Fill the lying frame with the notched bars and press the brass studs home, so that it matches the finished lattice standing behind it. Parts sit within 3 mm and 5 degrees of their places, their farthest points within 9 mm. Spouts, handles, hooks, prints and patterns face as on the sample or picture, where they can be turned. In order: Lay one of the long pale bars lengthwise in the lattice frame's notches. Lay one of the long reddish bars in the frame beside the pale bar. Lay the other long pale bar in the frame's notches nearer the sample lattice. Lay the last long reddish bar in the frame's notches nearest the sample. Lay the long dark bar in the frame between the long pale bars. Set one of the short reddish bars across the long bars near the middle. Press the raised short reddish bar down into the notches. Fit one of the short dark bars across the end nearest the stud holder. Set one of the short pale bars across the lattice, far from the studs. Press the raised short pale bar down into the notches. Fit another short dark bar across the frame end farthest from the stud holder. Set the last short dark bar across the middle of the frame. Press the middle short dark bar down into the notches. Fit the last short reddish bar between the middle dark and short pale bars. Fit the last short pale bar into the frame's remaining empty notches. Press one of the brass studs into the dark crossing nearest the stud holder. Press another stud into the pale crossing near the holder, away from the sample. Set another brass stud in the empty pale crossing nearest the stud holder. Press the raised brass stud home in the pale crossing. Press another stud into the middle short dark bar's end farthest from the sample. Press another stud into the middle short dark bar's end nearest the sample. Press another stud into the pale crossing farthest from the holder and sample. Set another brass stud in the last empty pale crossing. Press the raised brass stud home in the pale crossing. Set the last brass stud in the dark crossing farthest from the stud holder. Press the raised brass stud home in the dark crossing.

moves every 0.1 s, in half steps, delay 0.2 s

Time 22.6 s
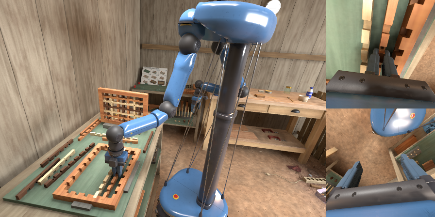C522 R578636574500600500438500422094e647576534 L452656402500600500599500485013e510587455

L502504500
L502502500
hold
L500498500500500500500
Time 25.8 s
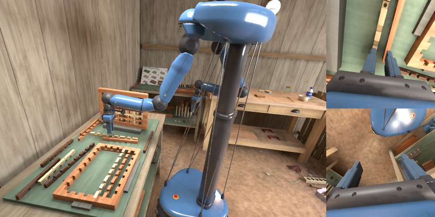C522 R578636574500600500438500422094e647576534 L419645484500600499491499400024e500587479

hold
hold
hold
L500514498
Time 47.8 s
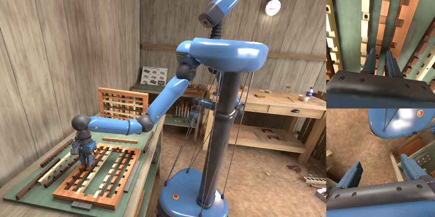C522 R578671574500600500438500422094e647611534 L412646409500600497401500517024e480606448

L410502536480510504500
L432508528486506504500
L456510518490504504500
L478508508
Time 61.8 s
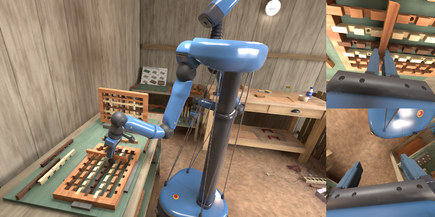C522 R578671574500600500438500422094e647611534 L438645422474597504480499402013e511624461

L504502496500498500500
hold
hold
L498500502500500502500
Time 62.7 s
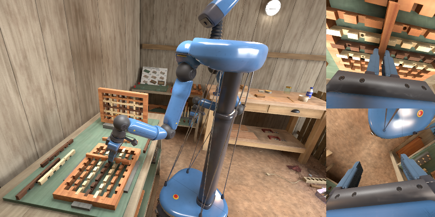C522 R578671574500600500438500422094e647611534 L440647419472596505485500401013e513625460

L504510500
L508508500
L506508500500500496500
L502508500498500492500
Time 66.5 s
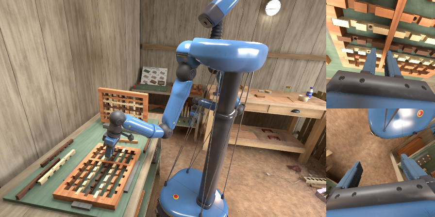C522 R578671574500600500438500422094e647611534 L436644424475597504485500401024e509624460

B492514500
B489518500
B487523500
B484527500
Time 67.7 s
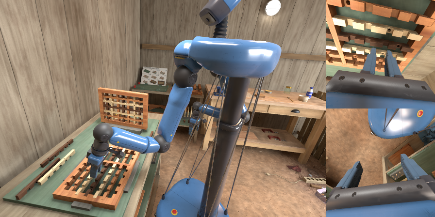C522 R572671538500600500438500422094e642611498 L430644388475597504485500401024e504624425

B479537500
B480534500
B482531500
B484528500
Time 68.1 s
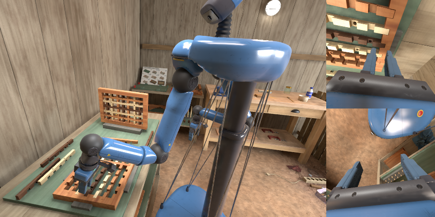C522 R569671518500600500438500422094e639611478 L427644368475597504485500401024e501624405

B486524500
B489519500
B492514500
B495509500
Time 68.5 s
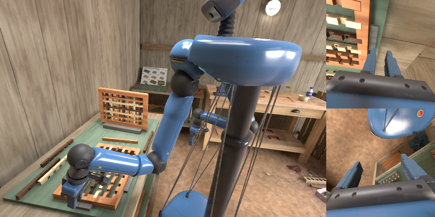C522 R567671504500600500438500422094e636611464 L425644354475597504485500401024e498624391

hold
hold
hold
hold
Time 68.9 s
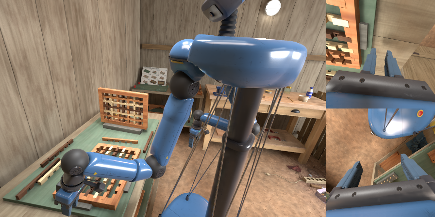C522 R566671499500600500438500422094e636611459 L424644348475597504485500401024e498624386

hold
hold
L504502516500506500500
L512504538500512502500
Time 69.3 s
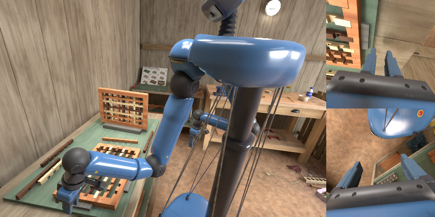C522 R566671499500600500438500422094e636611459 L424644349475597504485500401024e498624386

L520504566500520504500
L526504588500528506500
L530506598500532506500
L534506602500534504500
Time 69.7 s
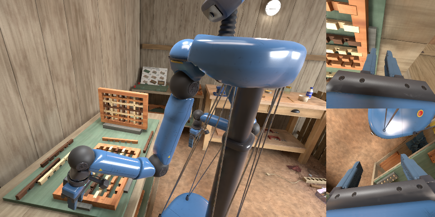C522 R566671499500600500438500422094e636611459 L426645357474596506477500403024e502626390

L534504604500536504500
L534502604500536504500
L536502604502536502500
L538500606504536500500
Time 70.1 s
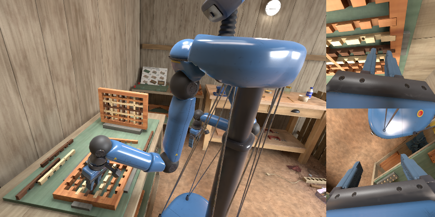C522 R566671499500600500438500422094e636611459 L433646379473595512453497412024e514628399

L538498606504536500500
L540498604504536500500
L542496604504536500500
L546496602506538498500
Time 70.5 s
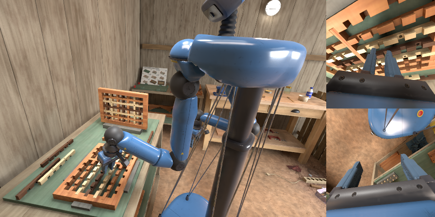C522 R566671499500600500438500422094e636611459 L442646402476595520431498428024e525629402

L548494600506538498500
L550494600508536498500
L554492598508536498500
L558492594508538500500
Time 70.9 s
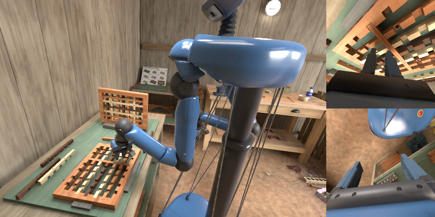C522 R566671499500600500438500422094e636611459 L452645425483595528413500450024e531628401

L560492594510538500500
L560492594512536500500
L558494592512536500500
L558496592512536500500
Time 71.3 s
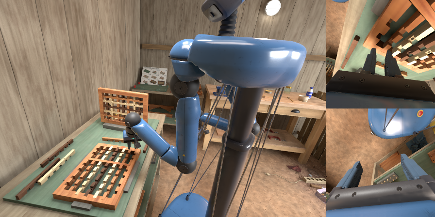C522 R566671499500600500438500422094e636611459 L465643446493593537403502476024e533628397

L556498590514534502500
L552500582514532502500
L540500562510524500500
L526500542508516500500
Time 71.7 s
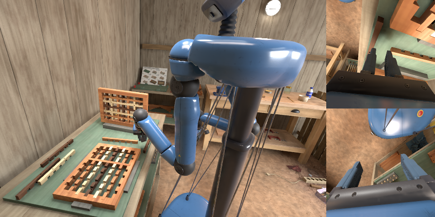C522 R566671499500600500438500422094e636611459 L478643465502589545400501503024e531628394

L512500524
hold
hold
hold
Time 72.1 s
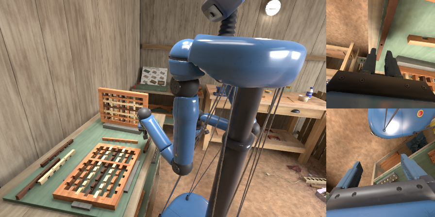C522 R566671499500600500438500422094e636611459 L484643475508587549401500516024e528628395

hold
hold
L500500502
hold
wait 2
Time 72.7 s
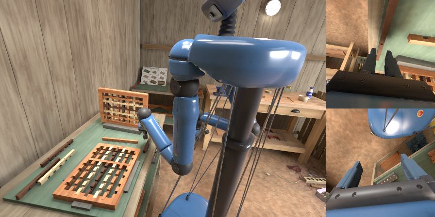C522 R566671499500600500438500422094e636611459 L484643476508587549401501516024e528628395

L500512500
L500526500
L500536500
L500540500
L500536500
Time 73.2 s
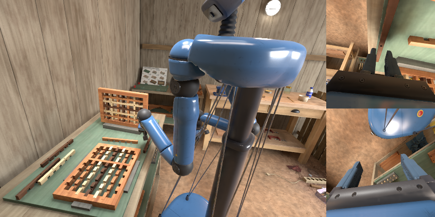C522 R566671499500600500438500422094e636611459 L484646476508587549401500516024e529628394

L500526498
L500514498500500502500
hold
hold
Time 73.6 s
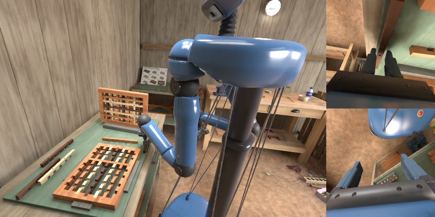C522 R566671499500600500438500422094e636611459 L484653476508587549401501516024e531628392

L500500500500500500476
hold
hold
hold
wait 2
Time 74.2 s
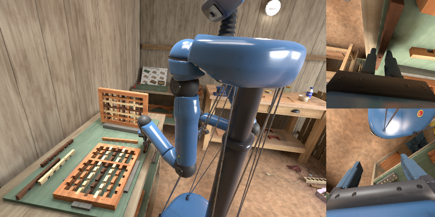C522 R566671499500600500438500422094e636611459 L484654475508587549401500516024e532628391

hold
hold
L500482500
L500466500
L498454498498496498500
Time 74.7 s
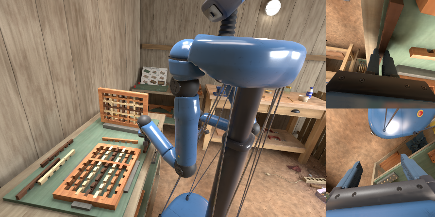C522 R566671499500600500438500422094e636611459 L484654475508587549401500516013e532628391

L498452492494488498500
L492460478490478498500
L486472462486470498500
L480480456488468498500
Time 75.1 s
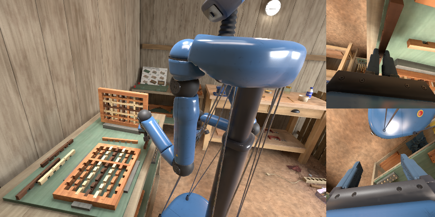C522 R566671499500600500438500422094e636611459 L484645475506588548401501511013e529628394

L474486456490466498500
L468492460490464498500
L462494466492464500500
L458494472494464500500
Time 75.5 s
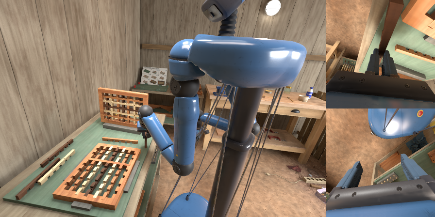C522 R566671499500600500438500422094e636611459 L479640466497591540401502487013e530628394

L458496474494464500500
L460498476494464502500
L462498476496464504500
L464498476498466504500
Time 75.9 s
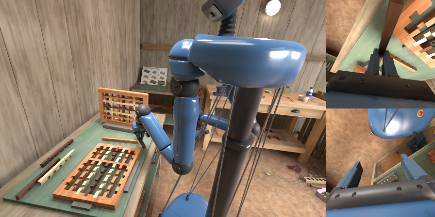C522 R566671499500600500438500422094e636611459 L471639459487593533408502460013e528628396

L466498476498466504500
L468498478500464504500
L468500478500464504500
L468502478502464506500
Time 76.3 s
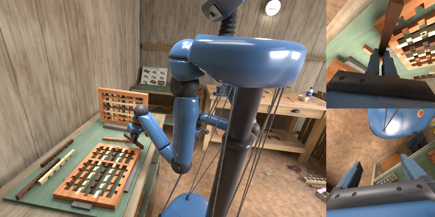C522 R566671499500600500438500422094e636611459 L462639454477594526422498437013e528628397

L466502478502464506500
L466504478502464508500
L466506478504464508500
L468508478506466508500
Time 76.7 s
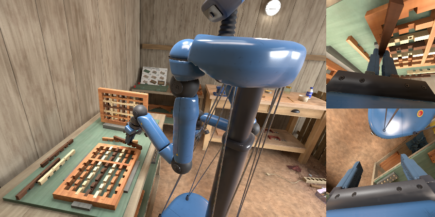C522 R566671499500600500438500422094e636611459 L455639449467592520442497418013e528628397

L468508478506466508500
L470510480506468508500
L472514482506470508500
L478512486504478508500
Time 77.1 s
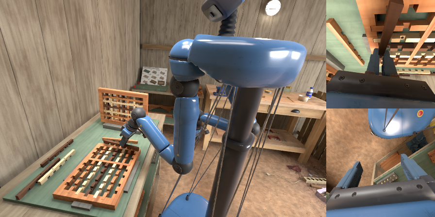C522 R566671499500600500438500422094e636611459 L448641444457590513467498406013e529628397

L486508490502486506500
L494504494502492502500
hold
L500498500
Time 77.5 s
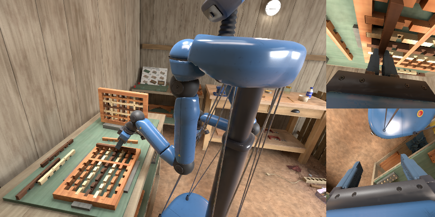C522 R566671499500600500438500422094e636611459 L443644441451587508484500401013e530628396

hold
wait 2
L498502500500500502500
L496504502502500506500
L496504502502500506500
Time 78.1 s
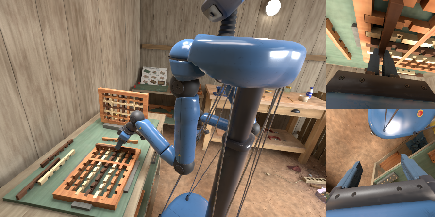C522 R566671499500600500438500422094e636611459 L442644441451587508485500401013e530628396

L498504500502500506500
L498508500
L500510500
L506510498
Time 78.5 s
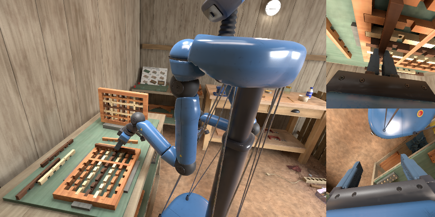C522 R566671499500600500438500422094e636611459 L442645441448585509485501401013e532628394

L510510498
L508518500500500496500
L502526500498500492500
L498532500498500492500
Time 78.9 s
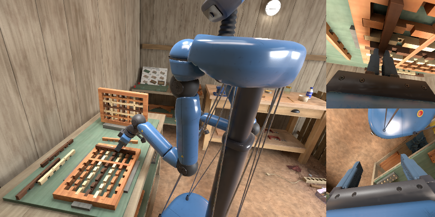C522 R566671499500600500438500422094e636611459 L442647441447584509485501401013e534627393

L498534500
L500524500
hold
hold
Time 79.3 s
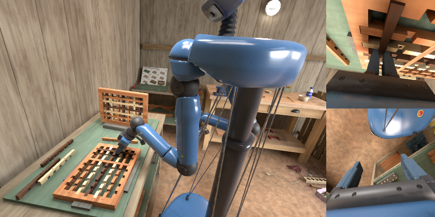C522 R566671499500600500438500422094e636611459 L442652441450586508485501401013e534627393

L500508500500500498511
L500504500
L500502500
hold
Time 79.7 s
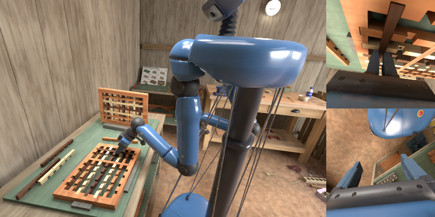C522 R567672499500600500438500422094e636611459 L442652441450586508485501401013e534627393

hold
L498496500
L500480500
L500464500500502498500
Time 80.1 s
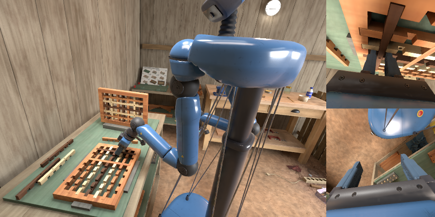C522 R566671499500600500438500422094e636611459 L442652441450586508485501401024e534628393

L494456500496512496500
L486456498490524494500
L472462498488530492500
L458470498488532490500
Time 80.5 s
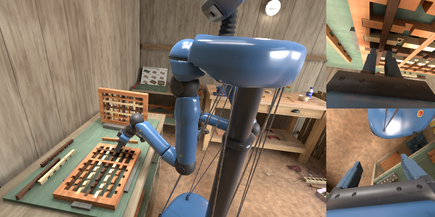C522 R566671499500600500438500422094e636611459 L442646441452587509481500402024e531628396

L446478496488534490500
L438484494488536492500
L434490494490536492500
L434492494492536492500
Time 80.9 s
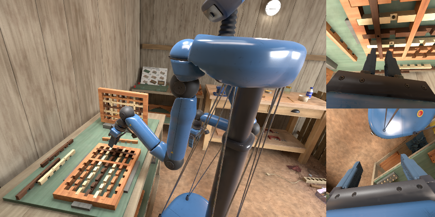C522 R566671499500600500438500422094e636611459 L435639440459591512461494408024e517629404

L434494494492536492500
L436496496492536494500
L438496496494536494500
L442498496494536494500
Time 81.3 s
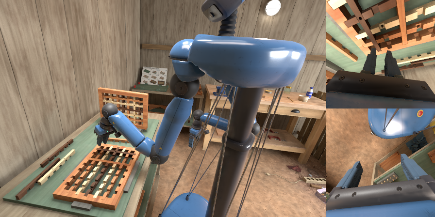C522 R566671499500600500438500422094e636611459 L419637439470594515434491426024e500626409

L444500496496536494500
L446500496496536494500
L446502494498538496500
L448504496498538496500
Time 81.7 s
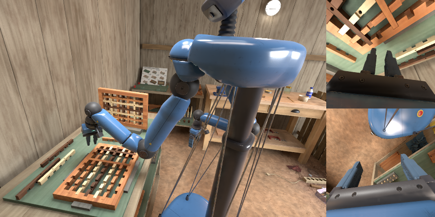C522 R566671499500600500438500422094e636611459 L406637438480596518415493447024e485620411

L448506496498536496500
L446508496500536496500
L446510496502536496500
L448512494502538496500
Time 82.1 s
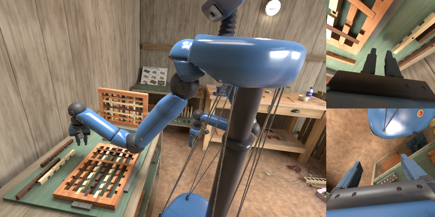C522 R566671499500600500438500422094e636611459 L394638437490597521404496474024e472613411

L450516496502536498500
L452520496504532498500
L464516496504524498500
L476510498502516500500
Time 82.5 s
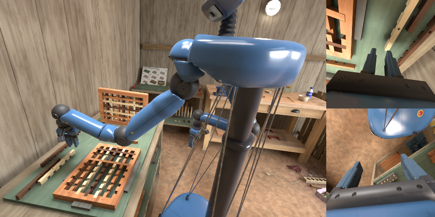C522 R566671499500600500438500422094e636611459 L382641436500597524400499502024e459603411

L488506500
L498502500500502500500
hold
hold
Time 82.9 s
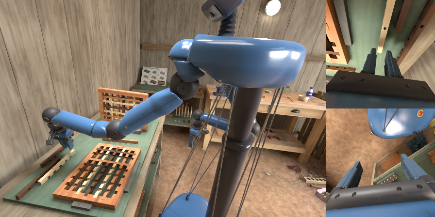C522 R566671499500600500438500422094e636611459 L376644436504597526401500515024e453596411

L500514498
L500528498
L500536498
L500538500
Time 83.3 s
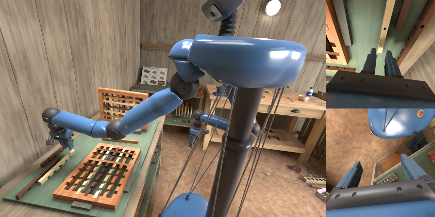C522 R566671499500600500438500422094e636611459 L376645436504597526401500515024e453596411

L502534500
L502526500
L500516500
hold
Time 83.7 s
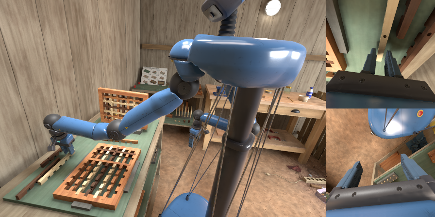C522 R566671499500600500438500422094e636611459 L376653436504597526401500515024e453597411

hold
L500498500500500502476
hold
L502500500500500500500
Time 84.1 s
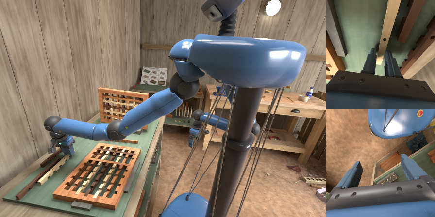C522 R566671499500600500438500422094e636611459 L376655436504597526401500515024e453597411

L500500500
hold
hold
hold
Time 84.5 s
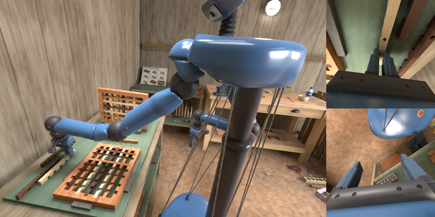C522 R566671499500600500438500422094e636611459 L376655436504597526401500515013e454597410

hold
L500482500
L500464500500498500500
L502452498498492500500
L504452494498484498500
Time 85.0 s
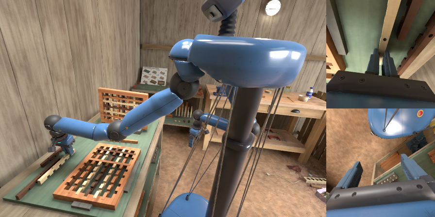C522 R566671499500600500438500422094e636611459 L376653436503597526401500515013e454597410

L510458486496474498500
L516468476494466498500
L524480468494464498500
L528486460496464500500
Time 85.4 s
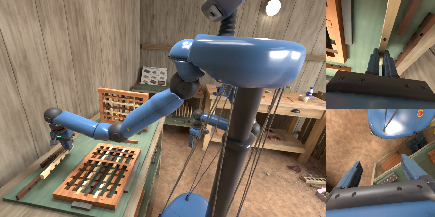C522 R566671499500600500438500422094e636611459 L378643433500597524400500500013e455599410

L532492456496462500500
L534494454496462500500
L534496454498462500500
L532498456498462500500
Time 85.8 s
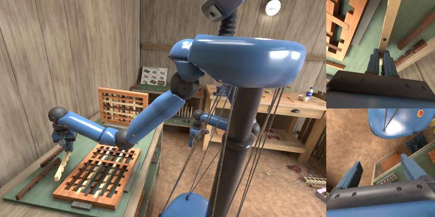C522 R566671499500600500438500422094e636611459 L384640425494598520404500471013e462606407

L532500458498462500500
L530502458498462500500
L528502460500464502500
L528502462500464502500
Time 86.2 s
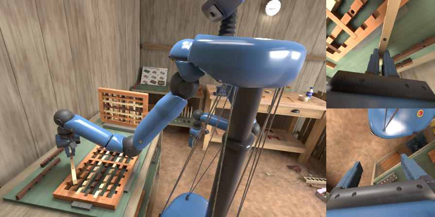C522 R566671499500600500438500422094e636611459 L391640415488598516417499444013e471613404

L528502462500462502500
L528502462500462502500
L530504462502462502500
L530506464502462500500
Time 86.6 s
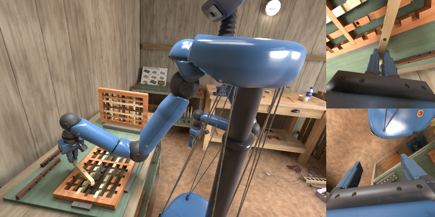C522 R566671499500600500438500422094e636611459 L397640406482598512436498423013e479618401

L530506462502462502500
L528508462502464502500
L528512464502466502500
L526514468502466502500
